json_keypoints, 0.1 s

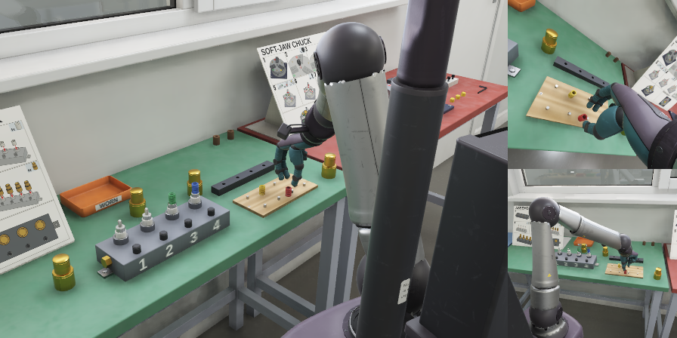R 532 -125 57, 0 0 -100, 100 3 0, 27, tips 15 26 124, 24 67 125, 6 68 125, -10 40 66, -21 39 60. Base. Camera -397 541 644, 77 -47 -44, -51 -86 2
{"arm": {"points": [532.2, -124.4, 177.4, 509.0, -125.6, 57.4, 555.7, -124.2, 57.5], "thumb": [15.2, 26.0, 124.4], "index": [23.8, 67.2, 125.3], "middle": [5.8, 68.2, 125.5], "ring": [-9.9, 40.4, 66.2], "little": [-21.2, 38.9, 59.7]}, "base": [0.0, 0.0, 0.000]}

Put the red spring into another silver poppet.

{"arm": {"points": [531.9, -124.4, 158.0, 508.4, -125.5, 38.0, 555.6, -124.1, 38.0], "thumb": [15.3, 25.8, 124.5], "index": [24.3, 67.3, 125.3], "middle": [5.8, 68.4, 125.6], "ring": [-9.9, 40.4, 66.4], "little": [-21.4, 39.4, 59.3]}, "base": [0.0, -0.1, 0.000]}
